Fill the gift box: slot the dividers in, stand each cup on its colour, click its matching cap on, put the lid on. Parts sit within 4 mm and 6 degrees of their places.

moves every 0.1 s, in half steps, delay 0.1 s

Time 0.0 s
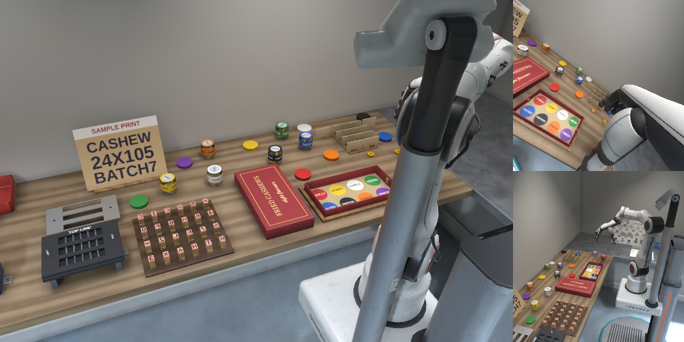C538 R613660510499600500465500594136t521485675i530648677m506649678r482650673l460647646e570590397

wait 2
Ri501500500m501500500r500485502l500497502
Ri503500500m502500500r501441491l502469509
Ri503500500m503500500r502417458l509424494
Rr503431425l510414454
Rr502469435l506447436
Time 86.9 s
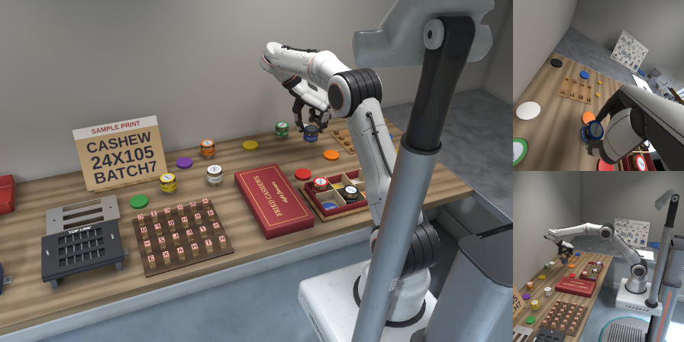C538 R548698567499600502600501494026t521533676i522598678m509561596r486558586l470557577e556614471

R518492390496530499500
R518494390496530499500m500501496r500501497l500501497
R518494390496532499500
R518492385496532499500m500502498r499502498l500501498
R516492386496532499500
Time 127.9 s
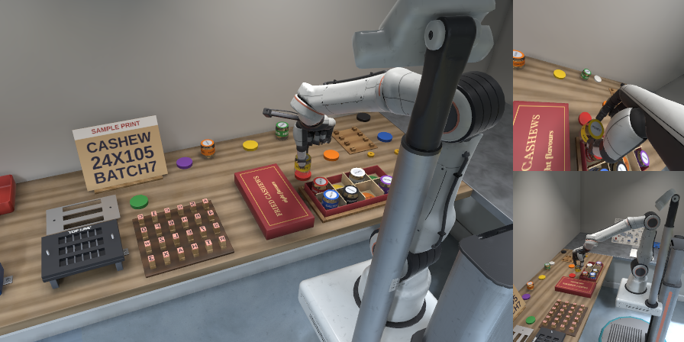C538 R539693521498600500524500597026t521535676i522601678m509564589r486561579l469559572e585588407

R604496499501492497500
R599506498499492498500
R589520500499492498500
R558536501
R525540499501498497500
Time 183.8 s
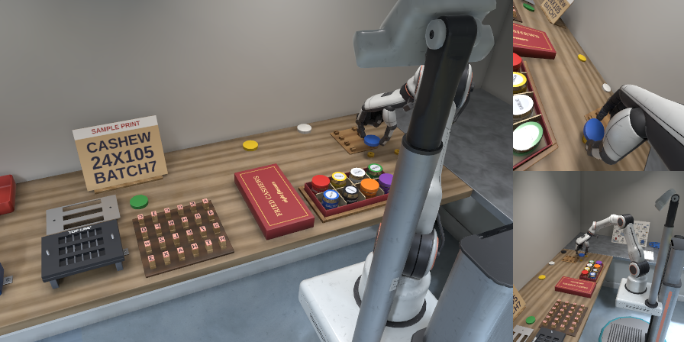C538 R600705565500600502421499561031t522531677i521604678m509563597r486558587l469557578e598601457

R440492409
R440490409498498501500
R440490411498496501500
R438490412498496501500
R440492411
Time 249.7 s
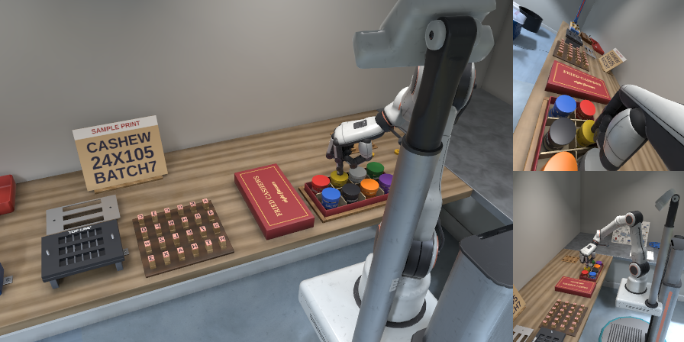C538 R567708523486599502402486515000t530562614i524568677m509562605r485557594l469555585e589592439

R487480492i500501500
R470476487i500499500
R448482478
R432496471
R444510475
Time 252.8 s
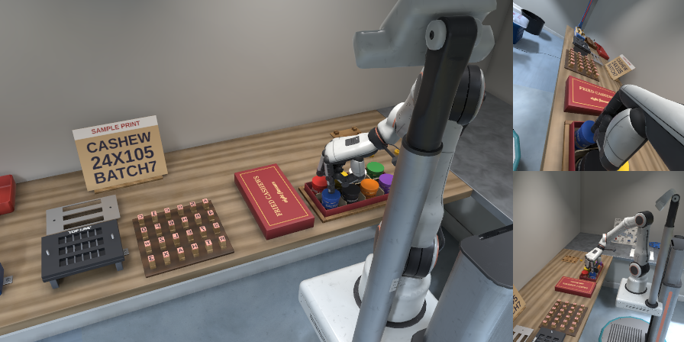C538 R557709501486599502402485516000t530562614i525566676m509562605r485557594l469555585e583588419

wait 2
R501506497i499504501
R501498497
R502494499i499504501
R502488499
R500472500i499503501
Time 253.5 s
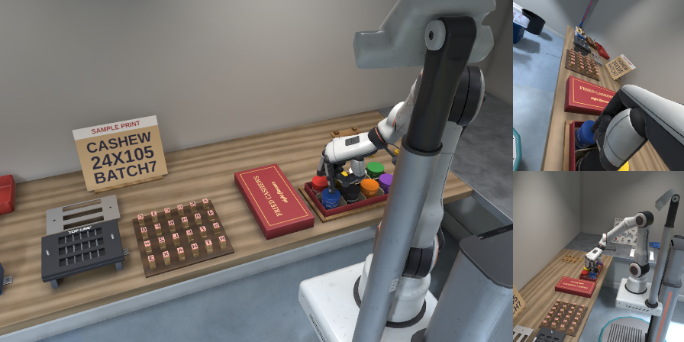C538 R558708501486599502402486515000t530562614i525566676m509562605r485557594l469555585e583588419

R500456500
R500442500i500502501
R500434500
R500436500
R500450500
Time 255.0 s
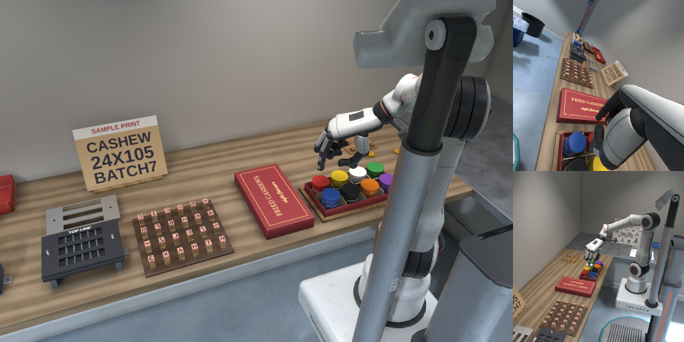C538 R558688501486599502402486515038t525543660i522624680m507581640r484563622l467552599e580588407

Rm501552493r501583494l489612485
Rt499477483i501507493m501523491
Rt503488489r501513492l501515485
Rt502497495m500508496l500504495
R497500499t500501500i500496504m500498503r500501501l501498502
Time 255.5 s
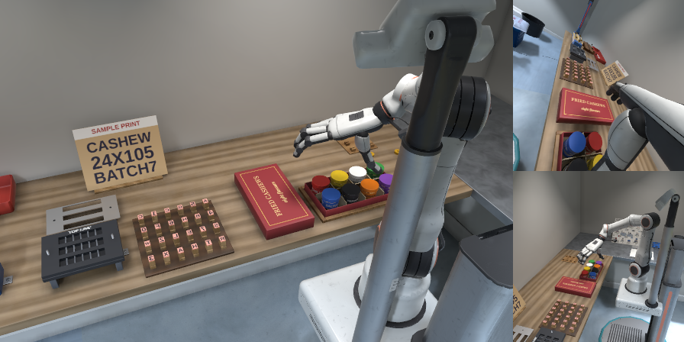C538 R558688501486599502402486515136t521448651i530685648m506683650r483680646l456678618e580588407

R479508501500496500500t500509506i500490510m500491510r500492510l502494508
R459518504499492498500t500511511i500487513m500488512r500489512l503491510
R438526505501484496500t500512511i500487512m500487512r500488511l503492509
R425528506500474494500t500510508i500487511m500487511r500487511l502491509
R423530504502470493500t500511507i500489509m500489509r500488510l501492508
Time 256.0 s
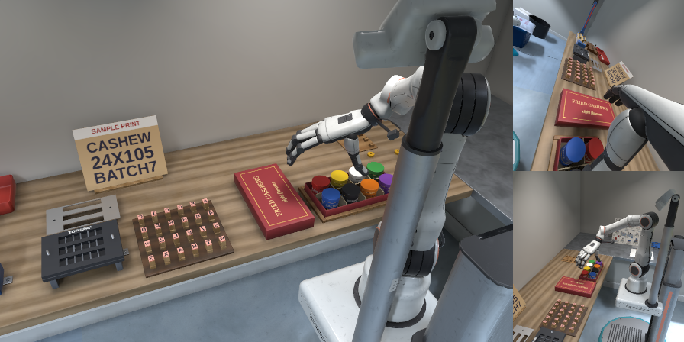C538 R549692502488599501401488509136t521459660i529672661m506673662r483674656l459670627e581588411

R425530504502470495500i500494504m500494504r500495504l501491508
R423530504502468495500i500496502m500497502r500497502l500497503
R424530506502468495500t500502501l500497502
R423530504502472495500t500502501
R422532502503474497500t500497500m500499501
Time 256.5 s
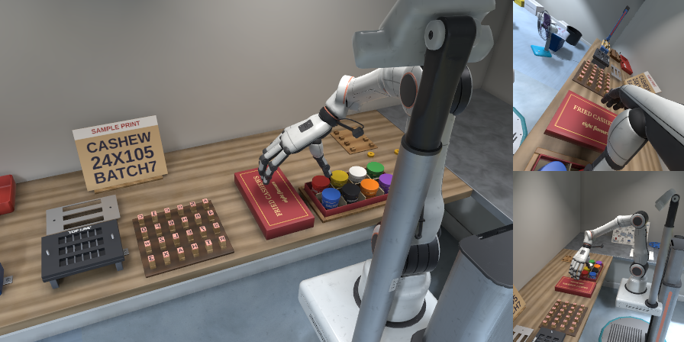C538 R528701503497600499402497479136t521471667i529661669m506662670r483663665l460660637e579589427

R437528502502480499500t500496497i500498501m500498501
R456522503503490501500t500499499i501500500m500499500
R479512501t502502501l500500501
Rt500504502m500501500
R502498499t502502501
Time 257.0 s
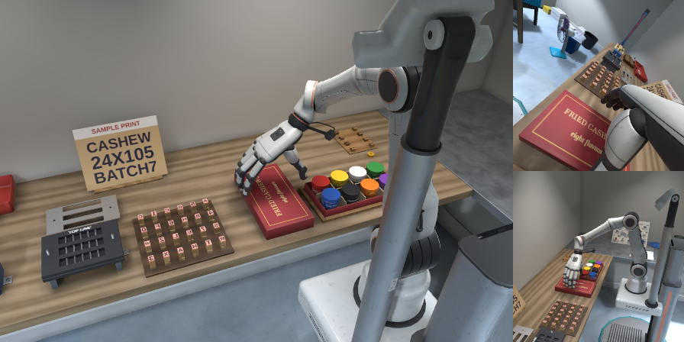C538 R513708504501600500406501465136t522470667i530660670m506660671r483662665l460659637e573591437

Rt499501500
R502500499
R503514497500498500500
R503530497
R501540497
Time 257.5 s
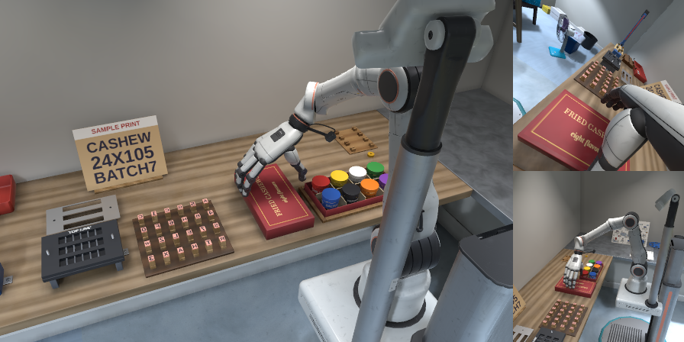C538 R514709504500600500407500464136t522472668i530660669m506661671r483662665l460658638e573591437

R502544499
R501540497
R501530497501500502500
R502514499
R502502499
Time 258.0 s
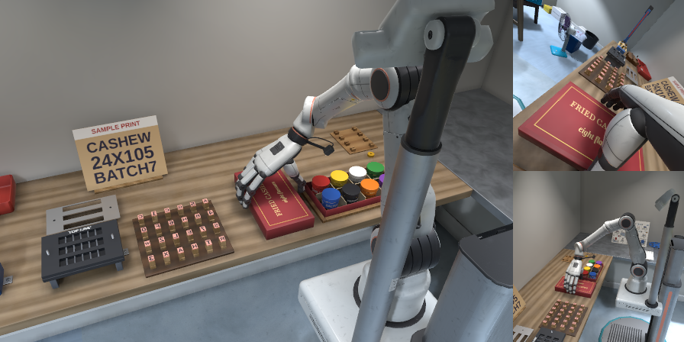C538 R513720503500600500407500464136t521472668i530660669m506661671r483662665l460658638e571594443

hold
hold
Rt500502501i500499501m500496502r500497502l500497502
Rt500505503i500497503m500494504r500495503l500495504
Ri500496503r500495503
Rt500505503i500495503m500495503r500495503l500495503
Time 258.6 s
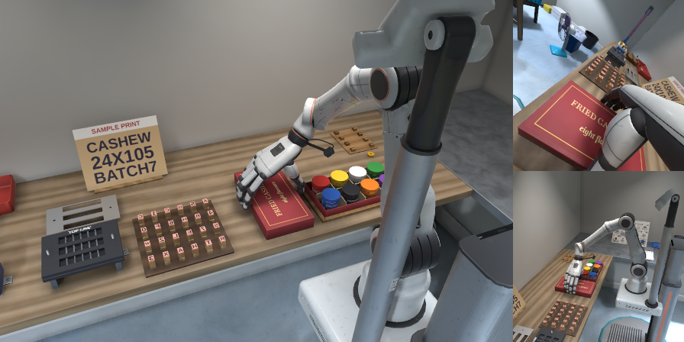C538 R514721503499600500407499464136t521474669i530660670m506658673r483660667l460655640e571594443

Rt500504502i500494503m500494503r500496503l500495503
Rt500503502i500495503m500494503r500496503l500493504
Rt500503502i500495503m500495502r500496503l500496503
Rt500498499i500501499m500499500r499494502
Rt500504501i500498501r499494501l500498501
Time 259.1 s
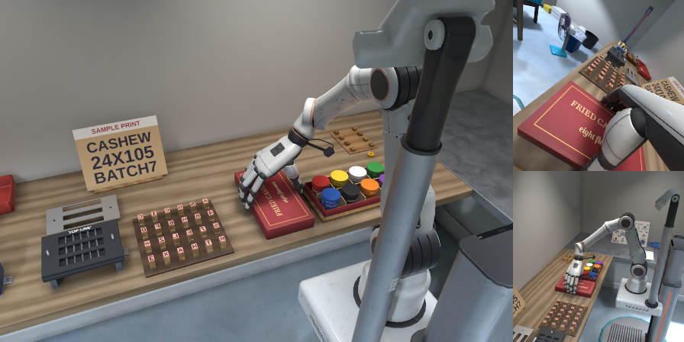C538 R513720503499600500407499464136t521478672i530653675m506650678r483653671l460647646e571594443

Rt500509502i500496501m500499500
Rt500511503i500493502m500497501
Rm500496501r501496501
Rt499507501
R502496499r501495502
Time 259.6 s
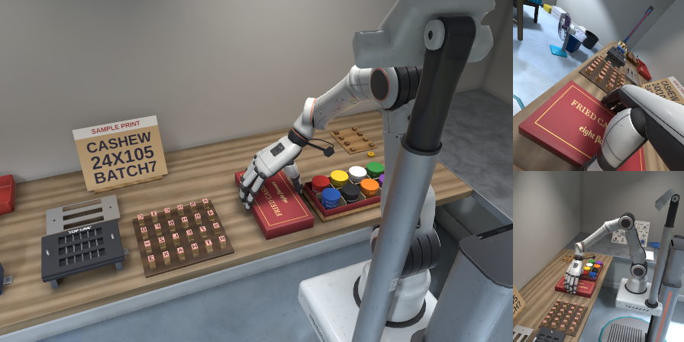C538 R514720503499600500407500464136t522482673i530652675m506650678r482649672l460645647e571594443

R504474501
R507446502500502500500
R520426503500516500500t498505501i500493502r500497501
R538420505500534500500
R554432508500544500500
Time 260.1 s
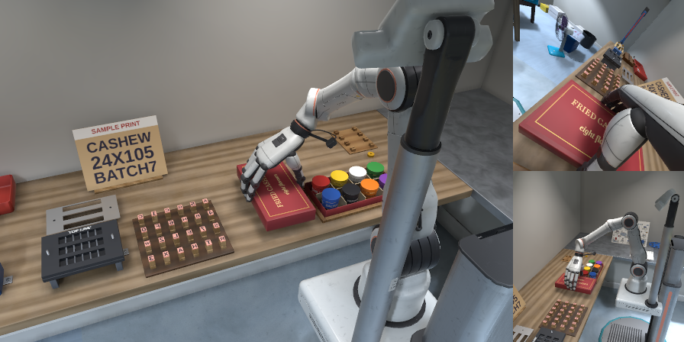C538 R515711504499600500405499469136t522483673i530652675m506650678r482649673l460645647e574591436

R561450510500550500500
R565470510500552500500
R568484512499552498500
R566490512499552498500
R566492512499554498500
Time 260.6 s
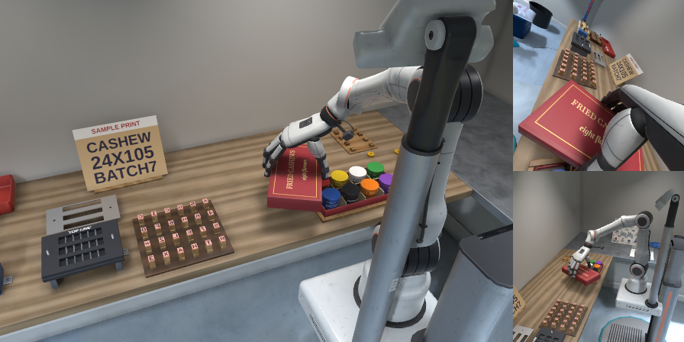C538 R532699507499600500401498516136t522482673i530651675m506650678r482649673l460645647e581588416

R565492510501552497500t497505501i500495502
R565492510501552497500
R568492512501552497500
R568494512501552497500
R571494513501552497500
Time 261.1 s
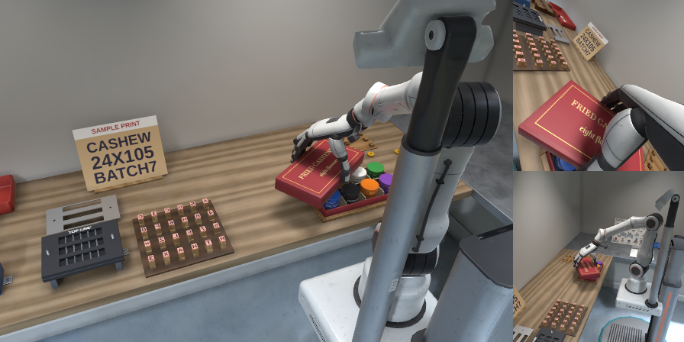C538 R550696511498600500422498562136t521482673i530652675m506650678r482649673l460645647e582588401

R575496513501552497500
R579504514499550498500
R578514516501546496500
R560530512501528496500
R534538507
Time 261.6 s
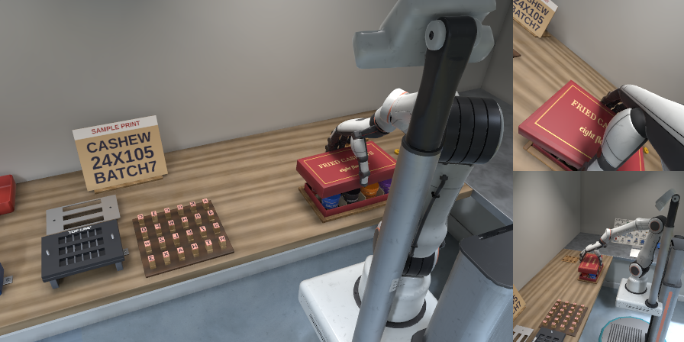C538 R571697515498600501461498592136t521482673i530652675m506650678r482649673l460645647e579590393

R518530502
hold
hold
hold
R499520509495500498500
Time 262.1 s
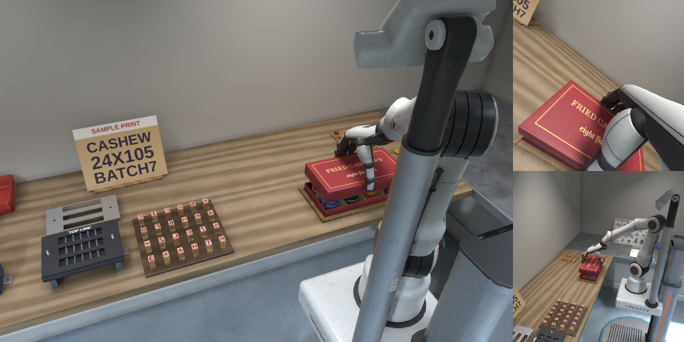C538 R576703515499600501464499593136t521482673i530652675m506650678r482649673l460645647e579589397

R499538515488500496500
R500534511t500505501i500493502
R501518504
R501510497
hold
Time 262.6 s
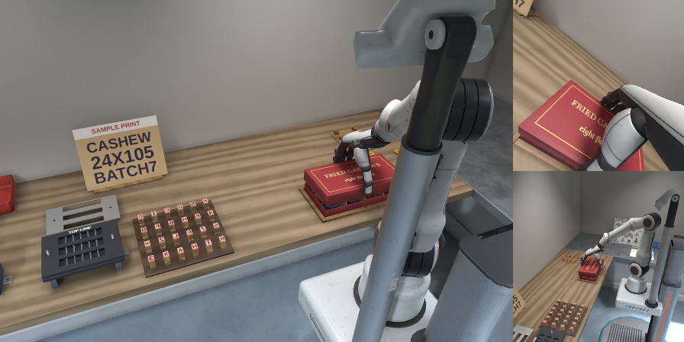C538 R576710518501600495464505593136t522482673i530652675m506650678r482649673l460645647e581588406

R498502494
R497500491
R497502492504500501500
R498506494506500500500
R501508496506500500500
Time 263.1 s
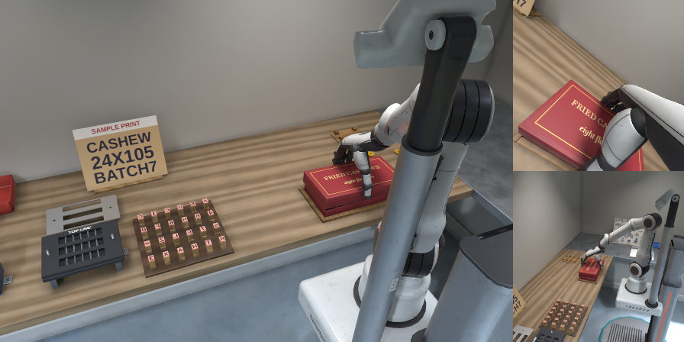C538 R575711516501600497464503593136t521482673i530652675m506650678r482649673l460645647e580588404

R501506497506500500500
hold
R500500500
hold
Rt498505500
hold
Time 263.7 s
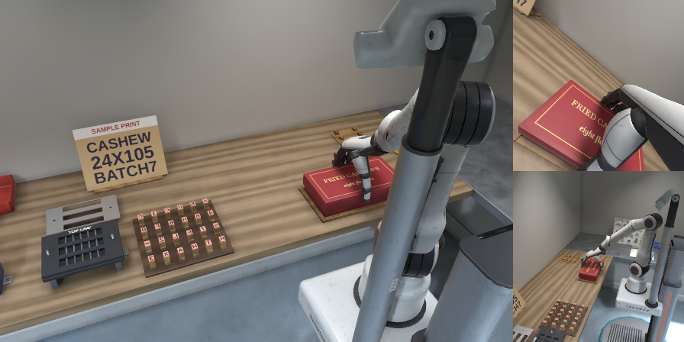C538 R575712516501600501464500593136t522482673i530652675m506650678r482649673l460645647e580588403

R502504499
R504508499
R502508499
R502502499499500498500
hold
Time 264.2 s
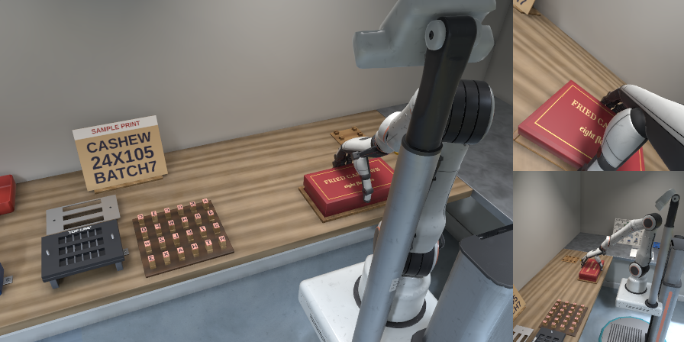C538 R575714516501600501464499593136t521482673i530651675m506649678r482649673l460645647e580588404

hold
R499502498t499503501i500496501r500498500
Rt500501500i500499500m500499500r500499500
Rt500500499i500501500m500501500r500501500
R502500499t500499499i500502499m500502499r500502500l500502499
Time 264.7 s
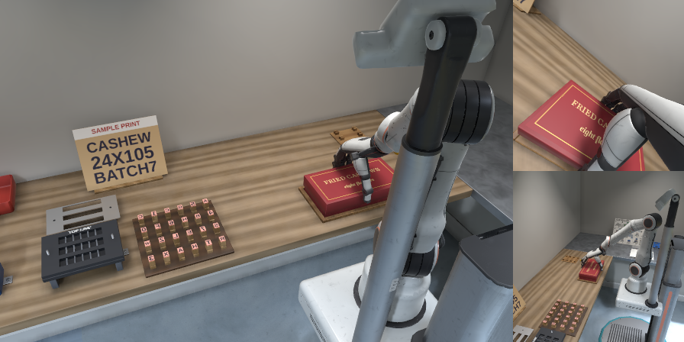C538 R575714516502600501464500593136t521481672i530651675m506649678r482649673l460645647e580588404

R502496499t500499499i500502499m500502499r500502499l500503498
R500492500t500498499i500502498m500502498r500502498l500504498
R500476500t498495497i500505497m500506496r500506496l500507495
R501456502t500494497m500508495r500509495l500508495
R501432504t501496499i500504498r500508496l500506496
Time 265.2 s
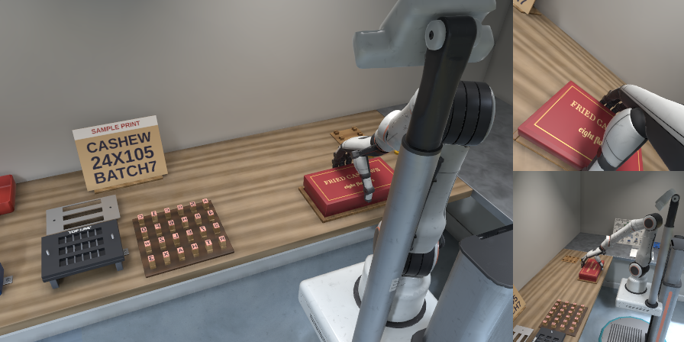C538 R575712516502600501464500593136t521478670i530656672m506654675r482653670l460651644e580588402

R499416504l500505496
R498410505l500503498
R496412508
R497422510
R498440507t500499500
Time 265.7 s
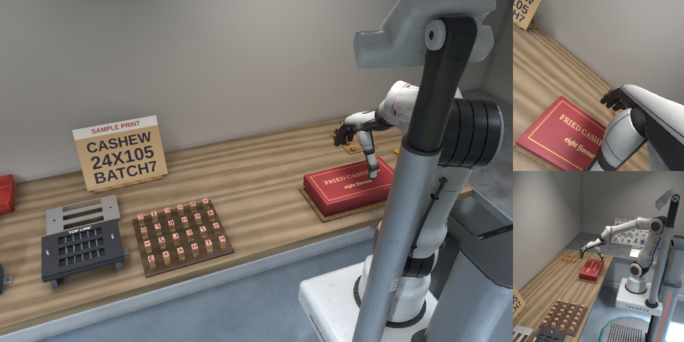C538 R575690517502600501464499593136t522474669i530659670m506660672r482661666l460656640e579590391

R499466504l500501499
hold
R500500500
hold
hold
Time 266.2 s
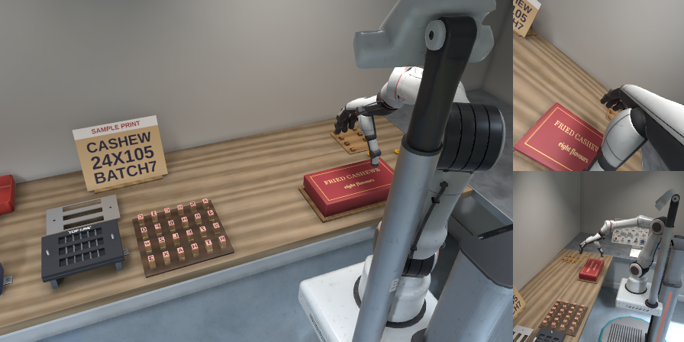C538 R575681518502600501464500593136t522473669i530660670m506660671r482661666l461655641e579591389

hold
hold
hold
hold
hold
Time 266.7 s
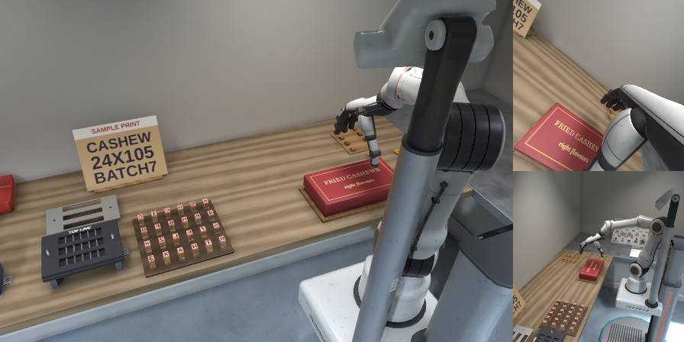C538 R575681518502600501464500593136t522473669i530660670m506660671r482661666l461655641e579591389

hold
hold
hold
hold
hold
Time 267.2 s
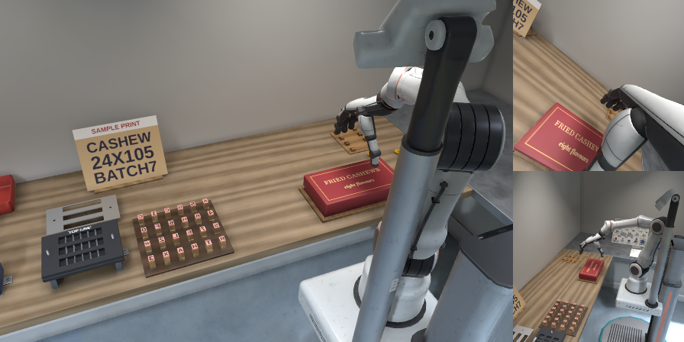C538 R575681518502600501464500593136t522473669i530660670m506660671r482661666l461655641e579591389

done
